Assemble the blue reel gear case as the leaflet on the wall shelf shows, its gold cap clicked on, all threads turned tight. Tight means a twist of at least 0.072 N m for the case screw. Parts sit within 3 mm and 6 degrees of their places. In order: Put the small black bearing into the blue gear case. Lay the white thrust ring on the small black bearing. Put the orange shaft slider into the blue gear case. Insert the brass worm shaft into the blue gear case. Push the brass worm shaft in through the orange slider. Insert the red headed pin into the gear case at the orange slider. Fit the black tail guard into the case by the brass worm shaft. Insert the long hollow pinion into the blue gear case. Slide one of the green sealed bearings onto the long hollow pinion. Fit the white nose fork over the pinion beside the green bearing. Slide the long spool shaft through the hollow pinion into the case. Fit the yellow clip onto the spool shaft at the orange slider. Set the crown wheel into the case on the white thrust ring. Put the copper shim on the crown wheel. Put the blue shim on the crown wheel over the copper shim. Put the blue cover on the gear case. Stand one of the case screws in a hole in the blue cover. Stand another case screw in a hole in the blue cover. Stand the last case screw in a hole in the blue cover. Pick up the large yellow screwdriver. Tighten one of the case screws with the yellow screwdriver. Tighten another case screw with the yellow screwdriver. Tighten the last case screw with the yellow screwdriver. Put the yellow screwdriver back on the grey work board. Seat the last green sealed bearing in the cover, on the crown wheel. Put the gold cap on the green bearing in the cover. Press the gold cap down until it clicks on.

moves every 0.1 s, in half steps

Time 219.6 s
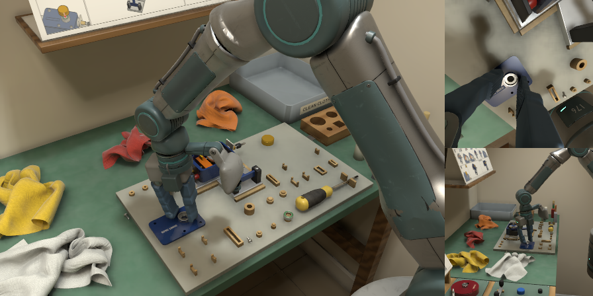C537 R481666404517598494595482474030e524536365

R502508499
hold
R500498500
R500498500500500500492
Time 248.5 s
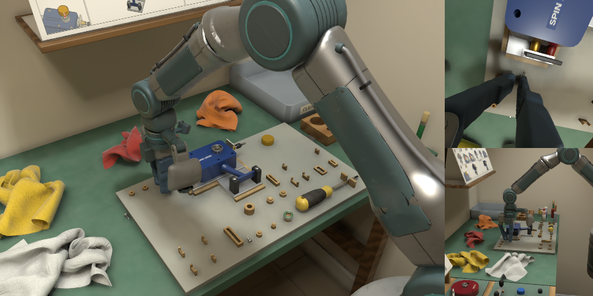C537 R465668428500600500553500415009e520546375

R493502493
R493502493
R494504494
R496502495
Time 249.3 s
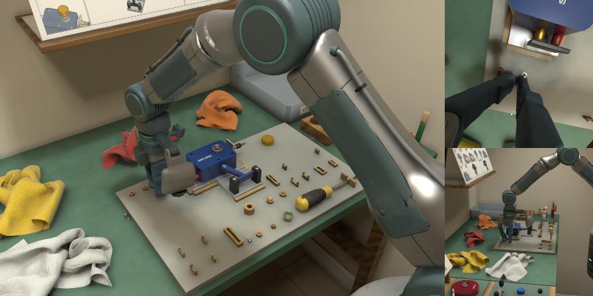C537 R462669426500600500553500415009e518546375

R496476495
R499474497
R501478498
R501486498
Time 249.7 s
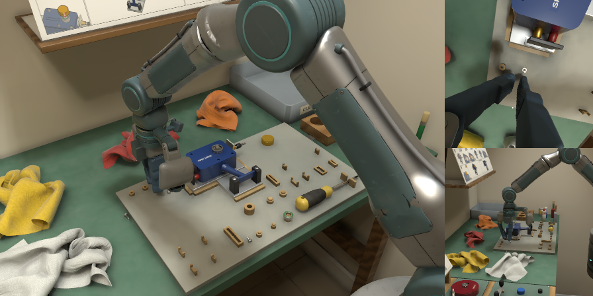C537 R461665425500600500553500415009e519545373

hold
hold
hold
R503496499497498498500
R503492499492496495500
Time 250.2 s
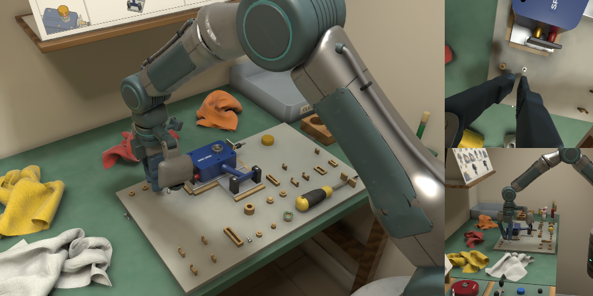C537 R461664425501600499554499416009e519545373

R504490500483490486500
R507492500474482481500
R509494501468478476500
R510494503467478474500
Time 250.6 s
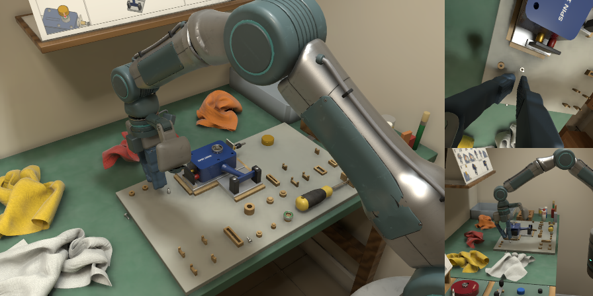C537 R462663426512598486560482422009e515554379

R509496502473482479500
R507496501483488486500
hold
hold
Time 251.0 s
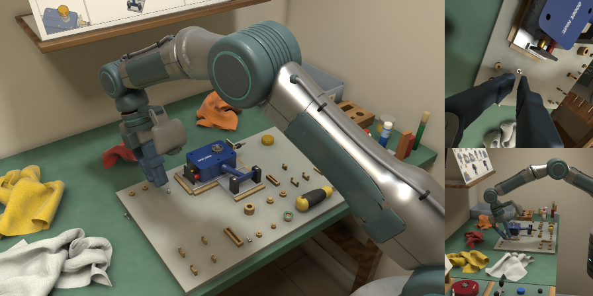C537 R463662426527592472564461434009e510565384

R501498499500500500500
hold
hold
hold
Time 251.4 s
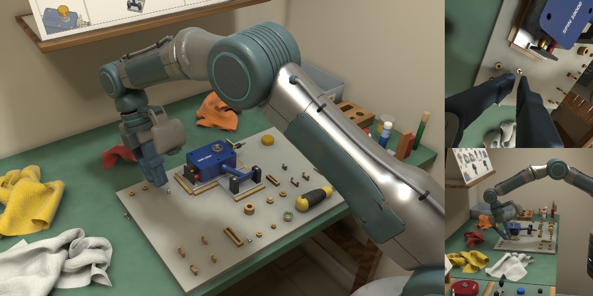C537 R463662426527592472564461434009e510565384

R508500500
R514502502
R524508503
R529512504
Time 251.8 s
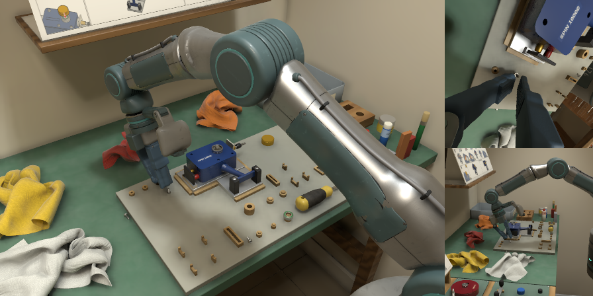C537 R466664427527592472564461434009e511564385

R530516503
R524518503
R517518502
R508516500
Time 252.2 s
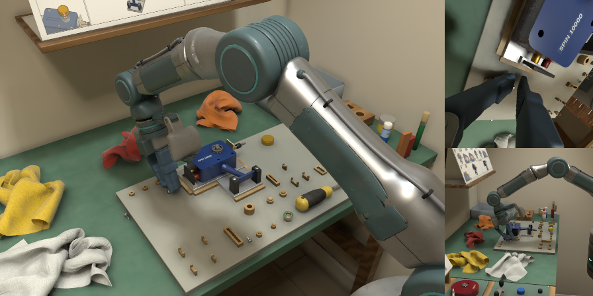C537 R470668427527592472564461434009e513563386

R503510500
R501506499
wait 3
R501498499
hold
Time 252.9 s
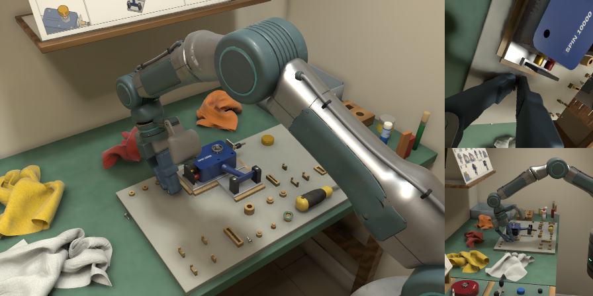C537 R470669427527592472564461434009e512564386

R501500499
R501500499
R501500499
R501500499
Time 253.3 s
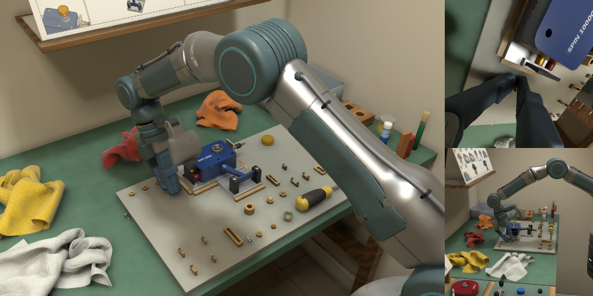C537 R470670427527592472564461434009e512564386

R501500499
R501500499
R501500499
R501498499
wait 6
R500498500
hold
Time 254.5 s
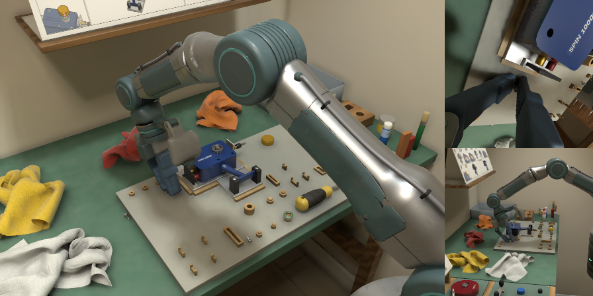C537 R470670428527592472564461434009e512565386

hold
hold
R501498499500500500503
R501498499500500500503
R501498499497500497497
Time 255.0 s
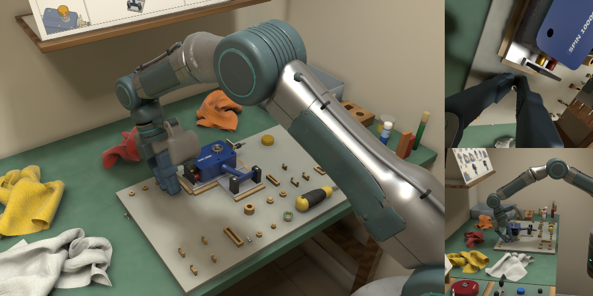C537 R470670428527592472564461434011e512565386

R501500499493500493500
R501500499490500491500
R501500501490500491500
R503500500491500492500
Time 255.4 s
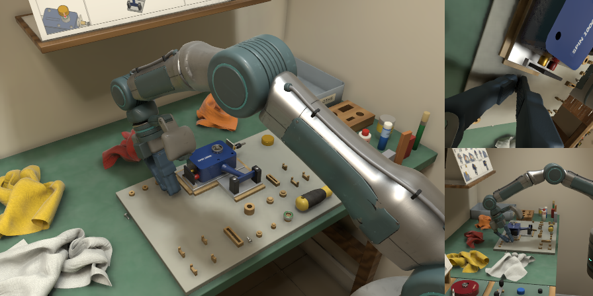C537 R470670428533588465561452437006e510572389

R503500497496500496494
R503500497
hold
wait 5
R501496498
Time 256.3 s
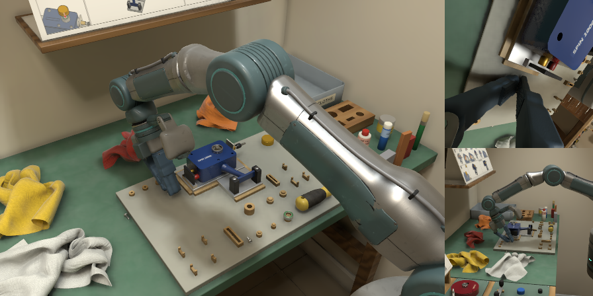C537 R470670428534587465561451438003e509574389

R503488500501500498500
R507468501507500495500
R514446502515500489500
R523430504528500477500
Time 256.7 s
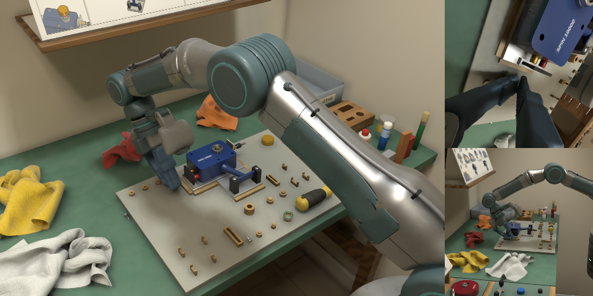C537 R471665428537587469559452435003e510570387

R533430508539500465500
R539444510548500457500
R545462512552500452500
R545472512554500452500
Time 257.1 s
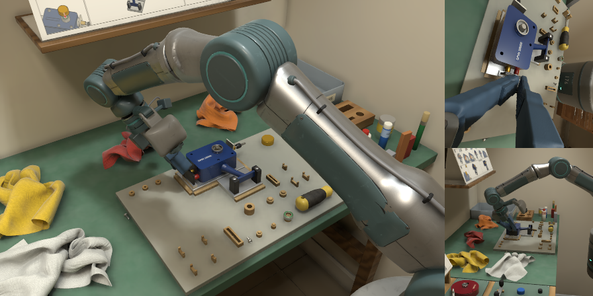C537 R477654430557582492548459423003e507563379

R545478512554498451500
R545480511556498451500
R544484512555500451500
R543488510554500453500
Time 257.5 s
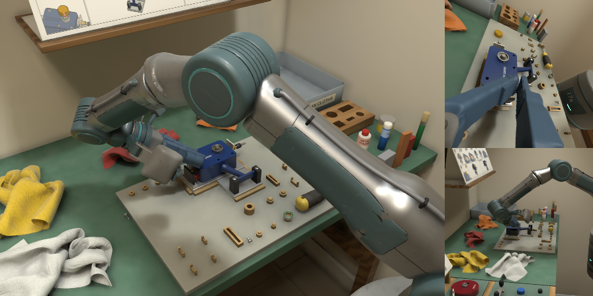C537 R487649433584550522536480409003e501566373

R539492508549500456500
R530492505537500465500
R519494504524500477500
R511496501511500490500
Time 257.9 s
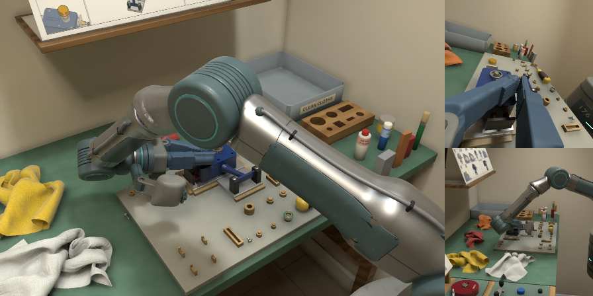C537 R493648435592520532533498406003e496575374

hold
hold
hold
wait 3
R504498501
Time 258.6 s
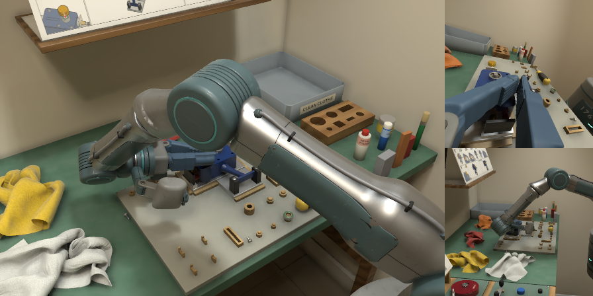C537 R493648435593519532533499406003e496575374

hold
R504498500
hold
hold
R503500499
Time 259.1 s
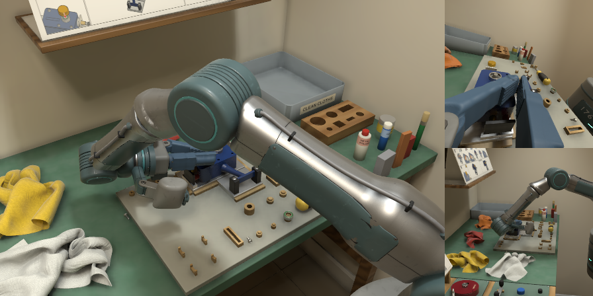C537 R494648435593519532533499406003e496575374

R502502501
R502504501
R504506500502500501500
R504506500
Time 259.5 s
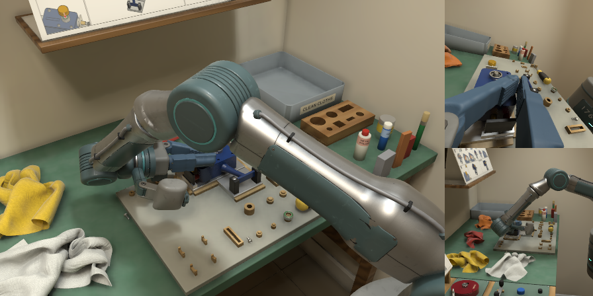C537 R494649435593519532533499406003e496576374

hold
R503500499
hold
hold
R502498501
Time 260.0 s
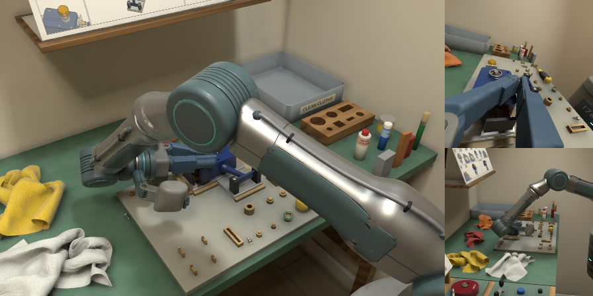C537 R494650435593519533533500406003e495576374

hold
hold
R503500499
hold
R503500499
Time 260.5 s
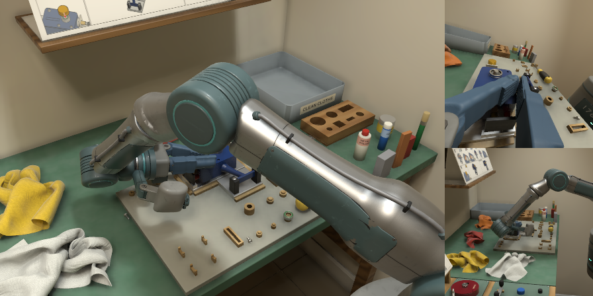C537 R494650435593519533533500406003e495577374

R503500499
R504502499
hold
R503498499
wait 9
R504496501500500500510
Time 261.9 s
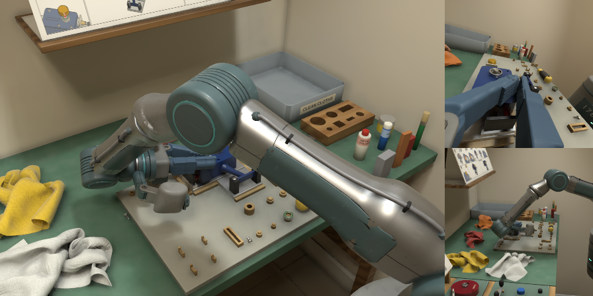C537 R494651435593519533533500406003e495577374

R504496501500500500506
hold
R503498499
hold
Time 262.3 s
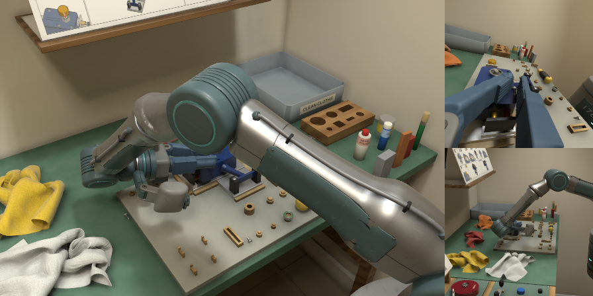C537 R494651435593519533533500406012e495577374

hold
hold
hold
hold
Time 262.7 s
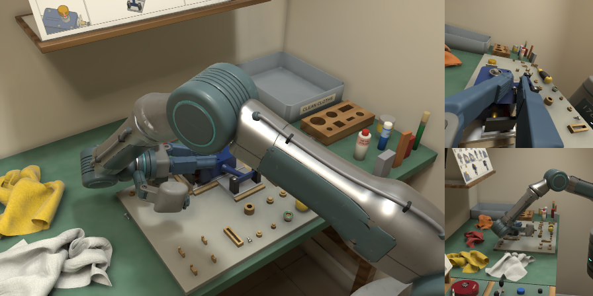C537 R494651435593519533533500406012e495577374

R503494499
R503492497
R503486497
R503484497
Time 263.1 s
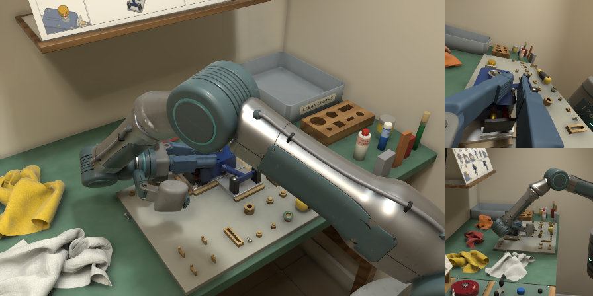C537 R494649434593519533533500406012e496576374

R503484499
R503488499
hold
hold
hold
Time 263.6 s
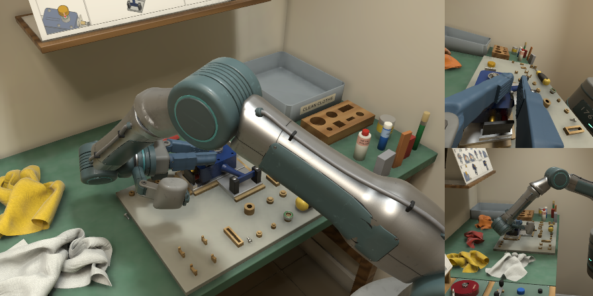C537 R494648434593519533533500406012e496575374

R502492501499500504500
R503488499494498511503
R503488499487496525500
R501490498480492542504
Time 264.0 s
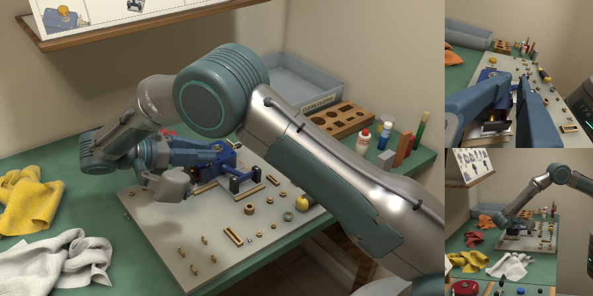C537 R494646434589532533535498406016e498569372

R498496499472490556500
R496500498467490564500
R495504497465490568500
R495502497466488568500
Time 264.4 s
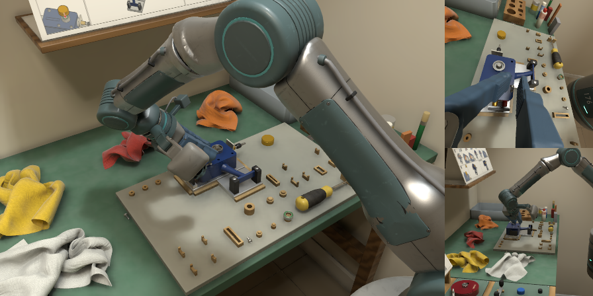C537 R493647434562574526544494411016e513548369

R494502494466488568500
R492500493466490568503
R490498494468490567503
R489496495470490561503
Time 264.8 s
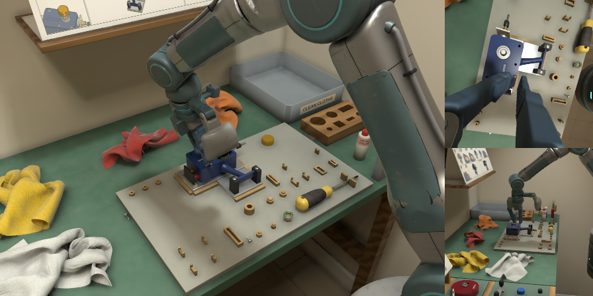C537 R491648433525596511553496415016e531533368

R492494497478492546500
R497496498485496531500
R498498496
R499498497497500505500
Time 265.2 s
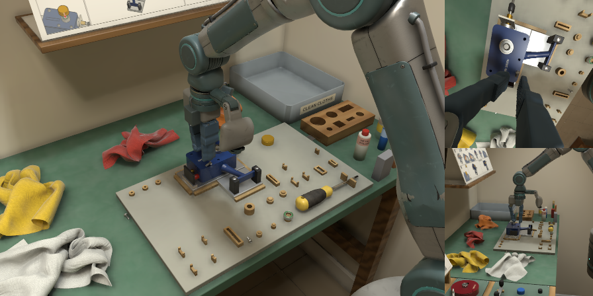C537 R490647432501600500556500417019e539530369

hold
hold
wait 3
R501498496
hold
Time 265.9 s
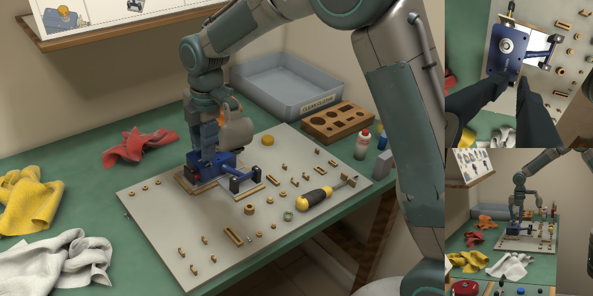C537 R490647432501600500556499417019e539530369

hold
hold
R504502501500500500497
R508506503500500500496
R513512506
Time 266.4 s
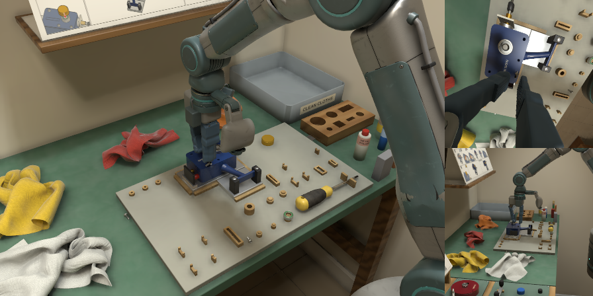C537 R491648433501600499556499417015e539531370

R518516510
R519520511
R518522510
R513522506
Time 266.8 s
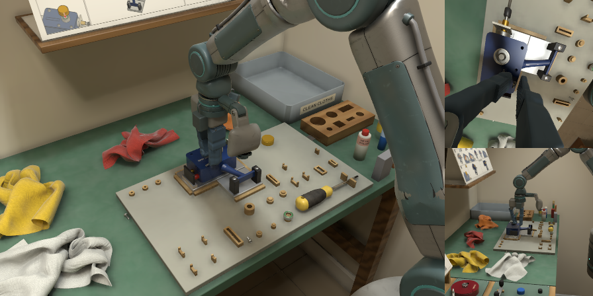C537 R494653435500600499556499417015e539532373

R508518503
R503512499
R501506498
R501502498
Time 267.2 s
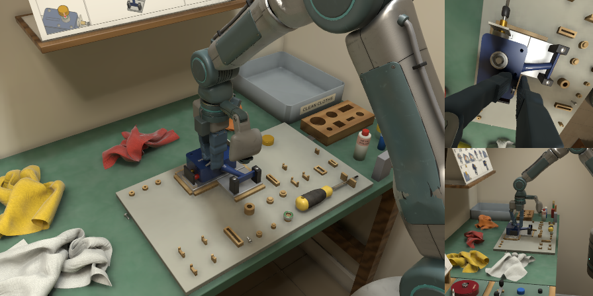C537 R495656435501600499556499417015e539533374

hold
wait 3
R501500498
hold
R501500498
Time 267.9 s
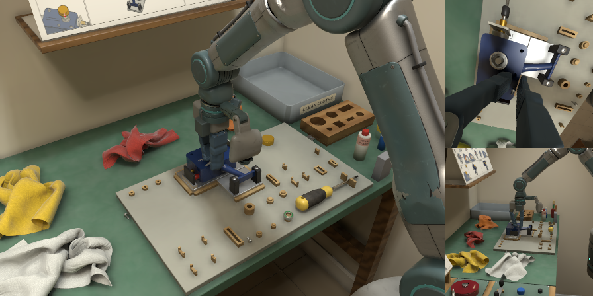C537 R495656435501600499556499417015e539533374

R501500498
hold
R501498498
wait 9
R499498497500498500495
hold
R501498498500500500500
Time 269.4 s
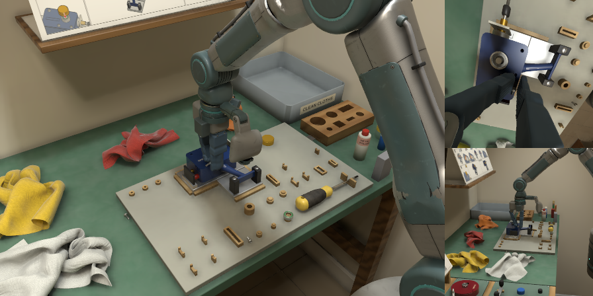C537 R495657435501600499557499418010e539533374

hold
hold
hold
hold
R499500497
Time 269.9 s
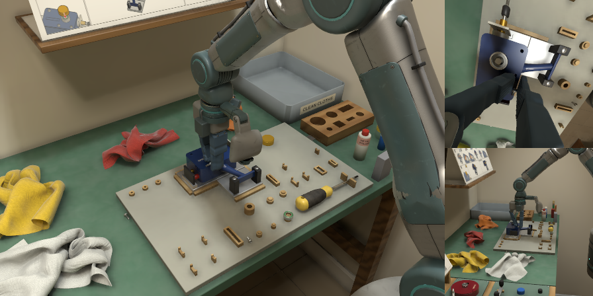C537 R495657435501600499557499418010e539533374

hold
R501500498
R501498498500500500503
R501498498500500500503
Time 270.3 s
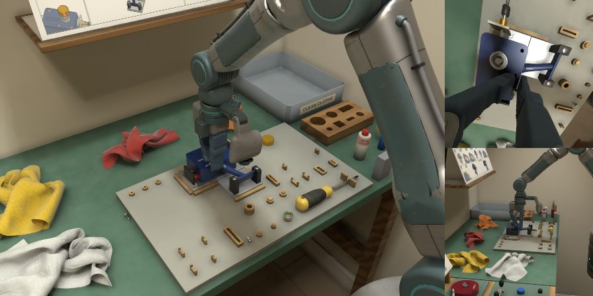C537 R495657435501600499557499418010e538534375

R501498498500500500503
R501500498502500501497
hold
R501500498500500500500
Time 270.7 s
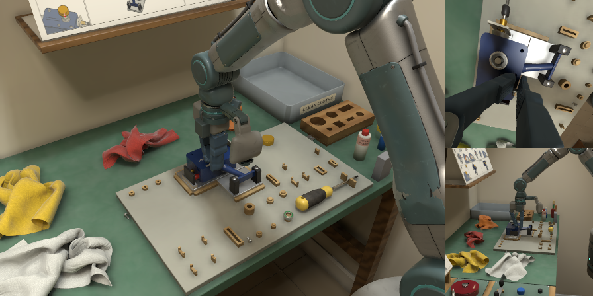C537 R495657435500600500557500418009e539533374

hold
hold
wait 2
R501494498
R501488498
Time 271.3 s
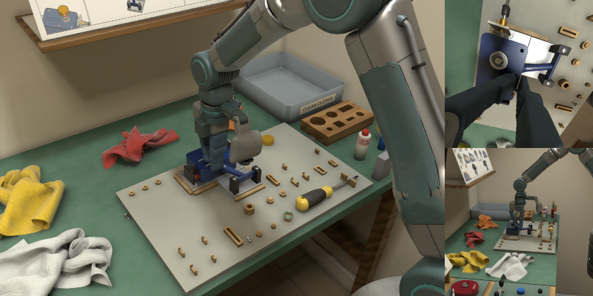C537 R495657435500600500557500418008e539533374

R501478498498504499500
R501472498494510501500
R503472499488526504500
R507478500479544503500
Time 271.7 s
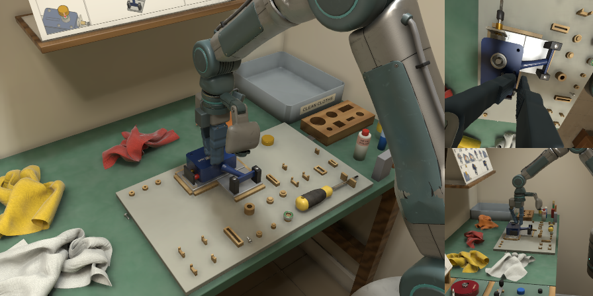C537 R495652435499600493545495411008e540533374

R507486499472560505500
R506492501467568505500
R506494500463572504500
R506494501463570505500
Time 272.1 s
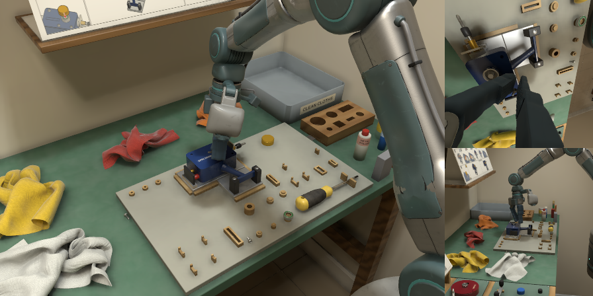C537 R496650436488595473498472404008e542537382

R506494502462570504500
R504492501462570502500
R502492501461568501500
R504492503459566502500
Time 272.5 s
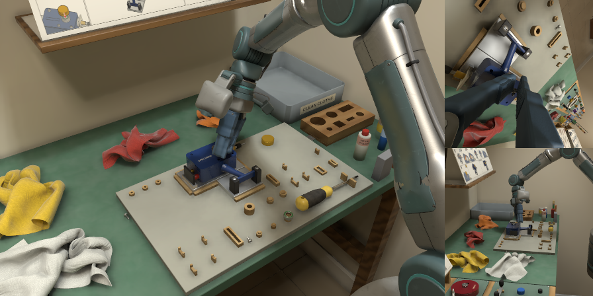C537 R497649437469585458455448428008e547541389

R505492504458566501500
R504492505456566501500
R503492503456566500500
R502490504454564502500
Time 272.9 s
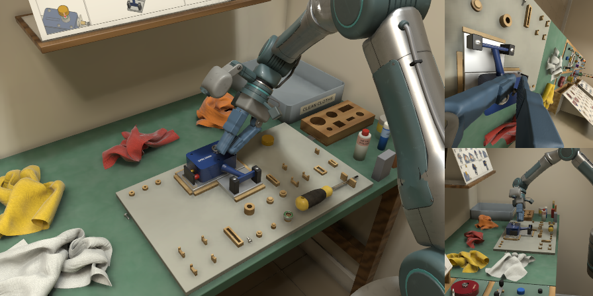C537 R498648438447570453431432477008e553544395

R502492505453564502500
R503494508452562502500
R504492507449560504500
R505492509448560505500
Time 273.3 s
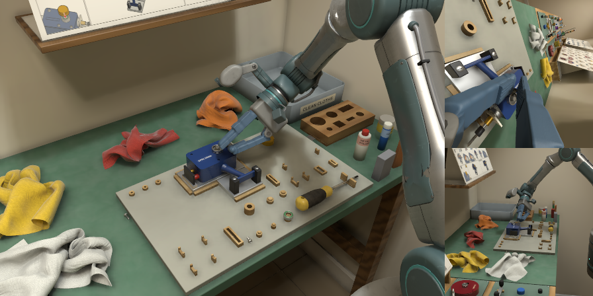C537 R498647440425553460434433534008e560546398

R503494510449560507500
R504494510448558508500
R505494509447556512500
R505494511446556514500
